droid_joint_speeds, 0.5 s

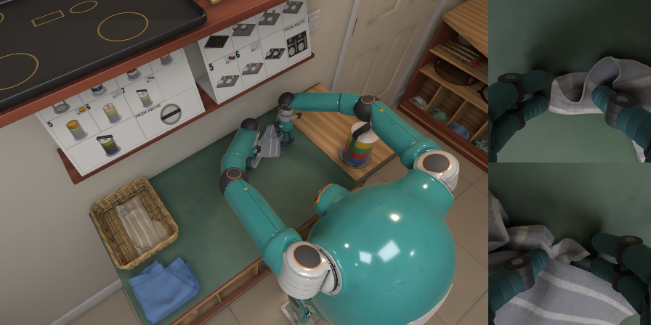R joints 84 36 -81 56 89 -74 -139, 589 -162 21, 2 0 -100, -100 5 -2, 34, tips 0 -26 145, 12 26 147, -12 24 147. L joints 88 21 -84 52 -90 74 -11, 563 25 18, 1 -2 -100, 49 -87 3, 35, tips 0 27 145, 12 -25 147, -12 -25 146. Torso joints 479. Base. Camera -76 447 1148, 48 -29 -83, -55 -83 -3

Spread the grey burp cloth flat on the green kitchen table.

[0.00, 0.00, 0.00, 0.00, 0.00, 0.00, 0.00, 0.86, 0.000, 0.012, 0.001, 0.000, -0.013, 0.000, 0.000, -0.016, 0.000, 0.00, 0.00, 0.00, 0.00, 0.00, 0.00, 0.00, 0.86, 0.000, -0.013, 0.000, 0.000, 0.014, 0.000, 0.000, 0.013, 0.000, 0.000, 0.000, 0.000, 0.000]
